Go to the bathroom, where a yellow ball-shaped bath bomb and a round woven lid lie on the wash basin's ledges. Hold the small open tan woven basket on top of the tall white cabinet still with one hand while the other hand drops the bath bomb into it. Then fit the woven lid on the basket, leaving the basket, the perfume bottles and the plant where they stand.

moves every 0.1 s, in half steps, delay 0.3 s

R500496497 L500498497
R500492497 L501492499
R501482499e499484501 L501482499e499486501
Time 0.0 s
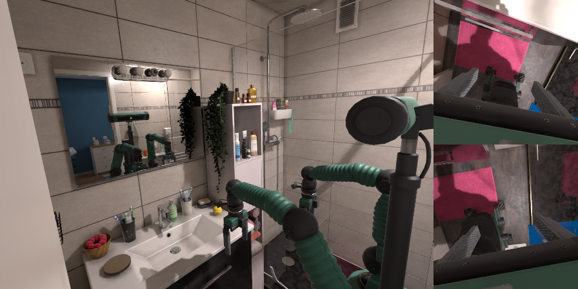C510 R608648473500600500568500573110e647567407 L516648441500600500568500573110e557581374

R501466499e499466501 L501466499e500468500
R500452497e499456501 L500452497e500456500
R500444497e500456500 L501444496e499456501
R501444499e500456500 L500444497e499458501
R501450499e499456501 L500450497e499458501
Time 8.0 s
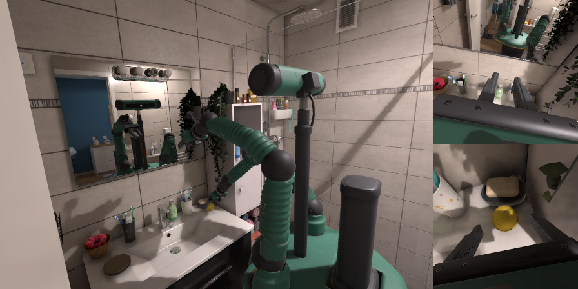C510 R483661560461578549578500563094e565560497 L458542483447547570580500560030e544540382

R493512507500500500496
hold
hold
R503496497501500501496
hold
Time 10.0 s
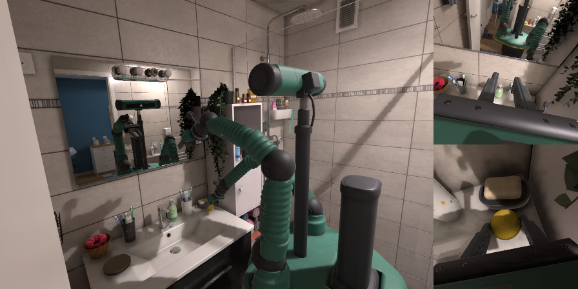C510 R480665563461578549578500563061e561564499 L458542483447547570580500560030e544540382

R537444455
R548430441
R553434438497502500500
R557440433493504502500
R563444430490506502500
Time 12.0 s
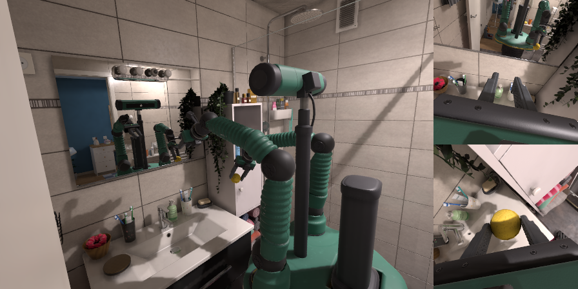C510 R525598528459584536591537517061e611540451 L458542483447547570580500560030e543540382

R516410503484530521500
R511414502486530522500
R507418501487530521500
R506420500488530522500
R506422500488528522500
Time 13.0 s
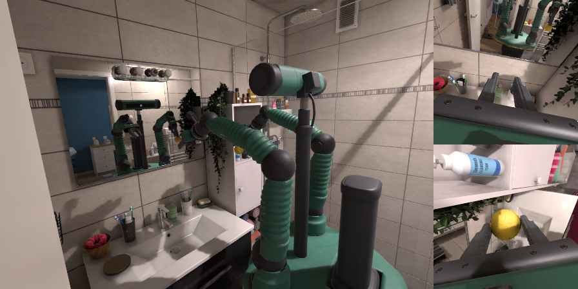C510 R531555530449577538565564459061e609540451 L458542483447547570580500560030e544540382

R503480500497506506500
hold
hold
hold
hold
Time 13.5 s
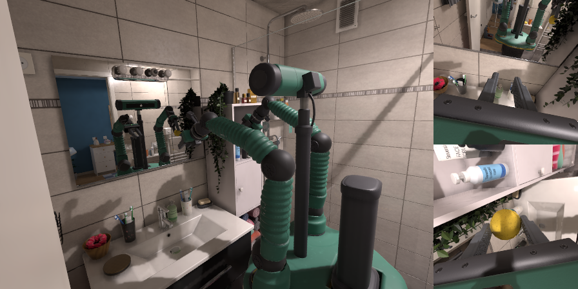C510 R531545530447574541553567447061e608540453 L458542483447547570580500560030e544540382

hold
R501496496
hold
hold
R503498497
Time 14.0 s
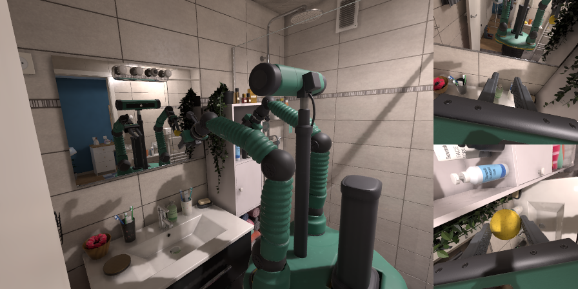C510 R531545530447574541553567447061e608540453 L458542483447547570580500560030e543540382

hold
hold
R503494497 L501496499
R501490499e497494497 L501490499
R501484499e496488496 L503484497e499486499
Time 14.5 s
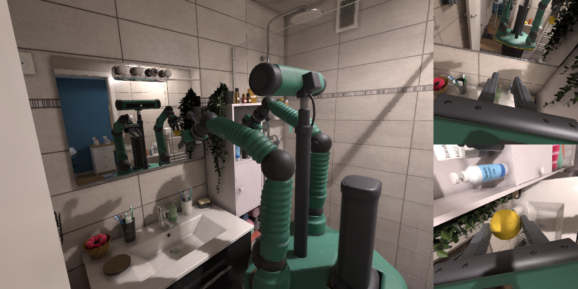C510 R531545530447574541553567447061e608540453 L458542483447547570580500560030e543540382

R501478499e498480496 L503478497e499480499
R503470497e501474499 L503472497e500474500
R504464498e501466499 L501464499e499466501
R504458498e501460499 L501458499e499460501
R503452497e500458500 L503452497e499456501
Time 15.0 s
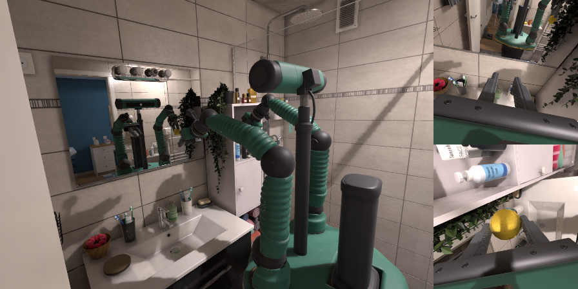C510 R531541530447574541553567448061e607536452 L458538483447547570580500560030e543536382

R501446499e499456504 L503446497e497456503
R501444499e497456506 L503444497e497456503
R501446499e499456504 L501448499e497456503
R503450497e499456501 L501450499e499456501
R503452497e501456499 L501452499e499456501
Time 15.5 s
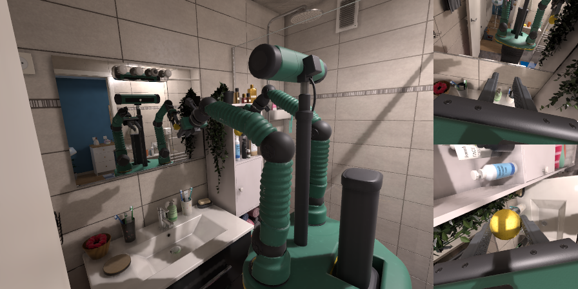C510 R531529530447574541553567448061e607525453 L458525483447547570580500560030e543525382

R503454497e501456499 L503454497e500456500
R503454497e501456499 L503454497e500456500
R503452497e500456500 L503454497e500456500
R503454497e501456499 L503456497e500456500
R501454499e500456500 L503454497e500456500
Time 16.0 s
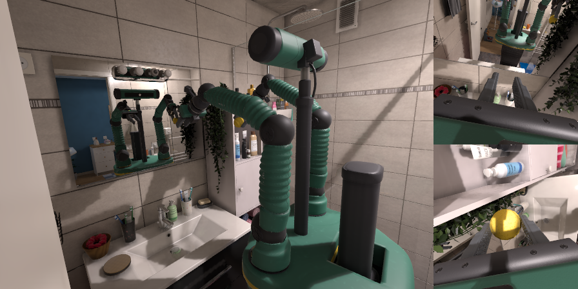C510 R531517530447574541553567447061e607513453 L458514483447547570580500560030e543513383

R501450499e500456500 L503450497e499456501
R503452497e500456500 L501452499e499456501
R503456497e500458497 L503456500e500456500
R503452497e500458500 L504454498e499458501
R503456497e501458499 L503456497e500458500
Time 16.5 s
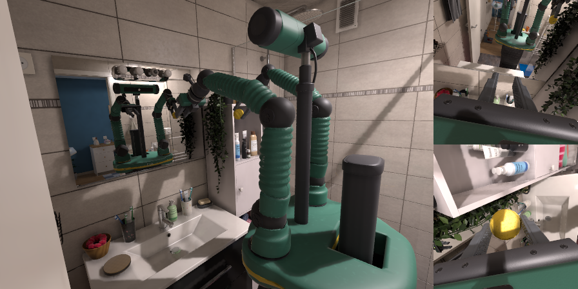C510 R531506530447574541553567447061e607502454 L458502483447547570580500560030e543502383

R501454499e500458500 L503454497e500458500
R501454499e500458500 L503454497e500458500
R504454498e500458500 L503454497e500458500
R504456498e501458499 L501456499e500458500
R503456497e501458499 L501456499e500458500
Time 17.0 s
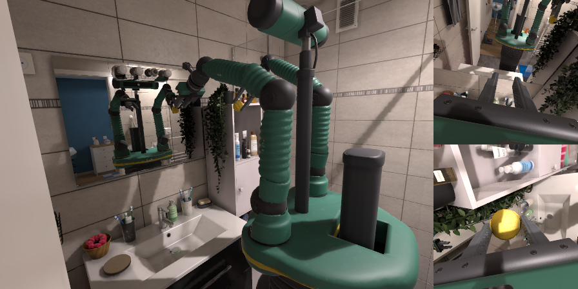C510 R531495530447574541553567447061e607491454 L458491483447547570580500560030e543491383

R503456497e501458499 L503458497e500458500
R503452497e500458500 L503454497e500458500
R503452497e500458500 L503452497e500458500
R503456497e500458497 L503456497e500458500
R501454499e500458500 L503456497e500458500
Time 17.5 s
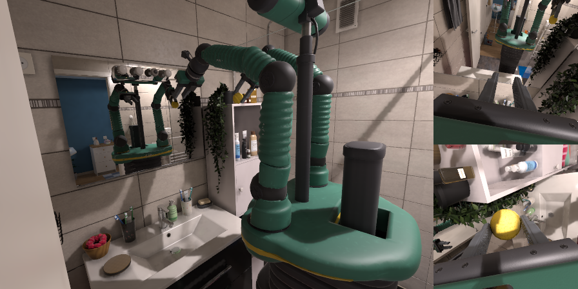C510 R531484530447574541553567448061e607480454 L458480483447547570580500560030e543480383

R501456499e501458499 L503456497e500458500
R503454497e501458499 L501454499e499458501
R503454497e501458499 L501454499e499458501
R503454497e500458500 L503454497e500458500
R503456497e501458499 L503456497e500458500
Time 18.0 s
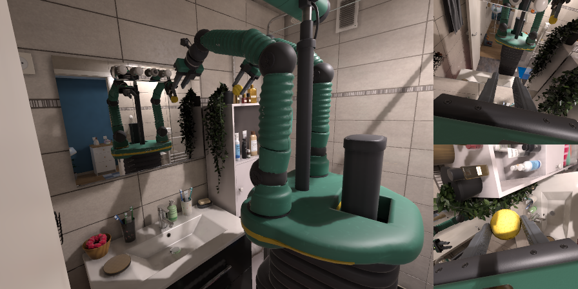C510 R531473530447574541553567448061e607469453 L458469483447547570580500560030e543469383

R503454497e500458500 L504454498e500458500
R503456497e500458497 L504456498e500458500
R503454497e500458500 L503454497e500458500
R503454497e501458499 L503456497e500458500
R504454498e500458500 L503456497e500458500
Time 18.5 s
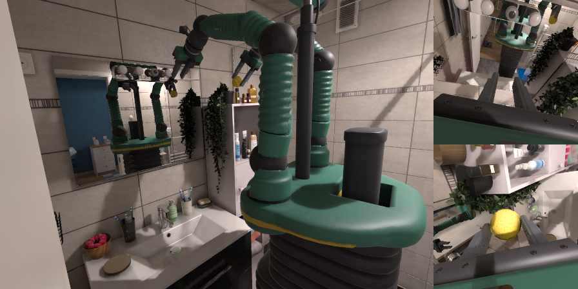C510 R531462530447574541553567447061e607458453 L458458483447547570580500560030e543458383

R503456497e501458499 L503456497e500458500
R503456497e501458499 L503456497e500458500
R503460497e501458496 L503460497e501458499
R503466497e502460491 L503466497e503458497
R503474497e503468494 L503474497e501468499
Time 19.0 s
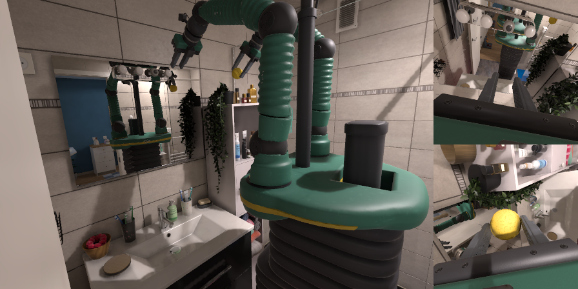C510 R531451530447574541553567448061e607447453 L458447483447547570580500560030e543447382

R503480497e501482499 L503482497e500480500
R503486497e500492500 L503488497e499492501
hold
hold
hold
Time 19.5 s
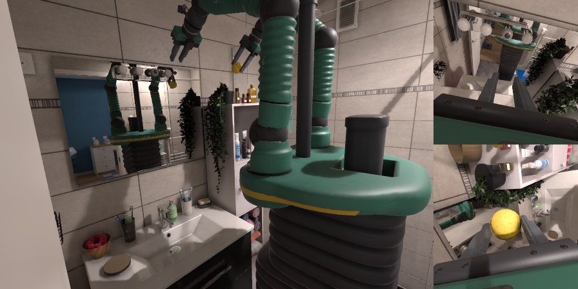C510 R531446530447574541553567447061e607440452 L458442483447547570580500560030e543440382

B502498499
B508492498
B517483495
B527474492
B535467490
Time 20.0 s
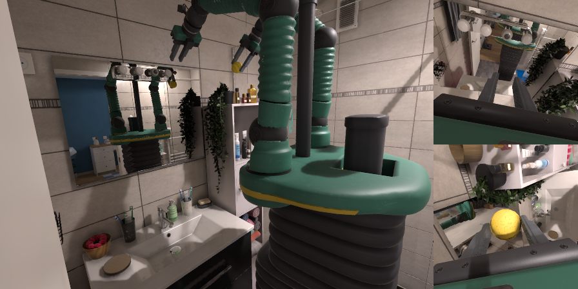C510 R531445530447574542553567448061e607440454 L458441484447547571580500560030e543440384

B540461488
B543458487
R507502516 B545457486
B543459487
B539462488
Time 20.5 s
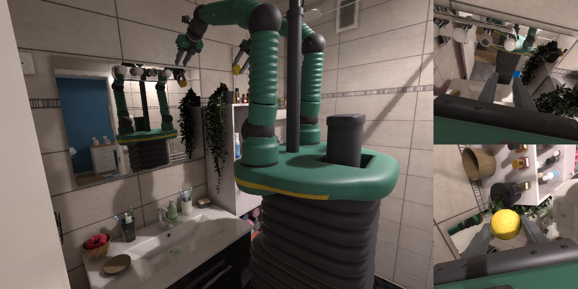C510 R534445560449574543551567445061e608440480 L459442517450547573582500557030e541440413

B534468490
B527476492
B517484495
B508493498
hold
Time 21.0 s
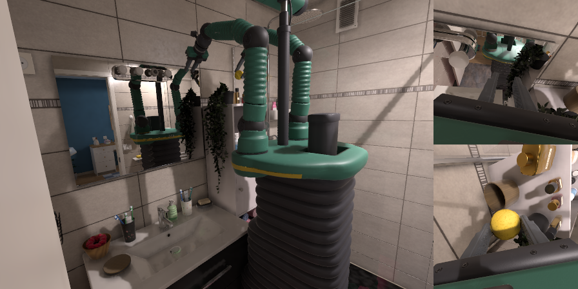C510 R541446593450574545548566443061e609440506 L464442552453547574585501553030e539440441

hold
hold
hold
hold
hold
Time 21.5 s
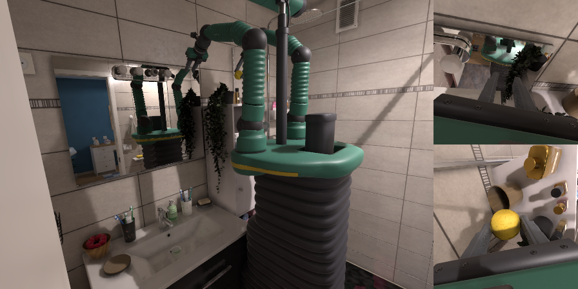C510 R539445591451574546548567443061e609440508 L462441551453547575585500553030e539440444

hold
hold
hold
hold
R498496513 L536498519498498499500
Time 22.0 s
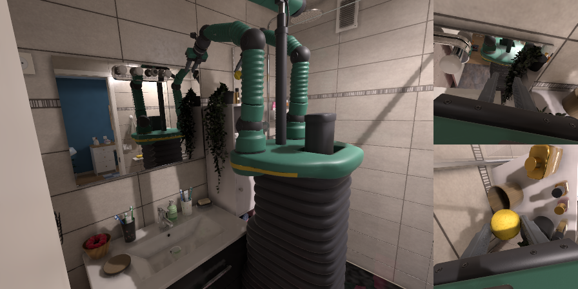C510 R540446594451574545548567443061e609440509 L463442554453547575585500553030e539440445

R493496537500498500500 L570502550497494498500
R493498552 L587504570495492496500
R497500558500498500500 L591504575495494496500
R500500557502498501500 L592504574495494496500
R499498552502496501500 L591502568495494496500
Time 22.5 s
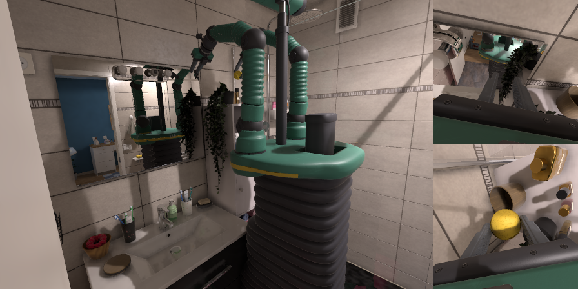C510 R538445598451575545549566443061e607439515 L474442561451549572583500556030e539439448

R495496546 L589502564495494496500
R494494545502498501500 L585504561497494498500
R492496544502498501500 L575510561497494498500
R493496542 L565516561
R495496526 L555522563498498499500
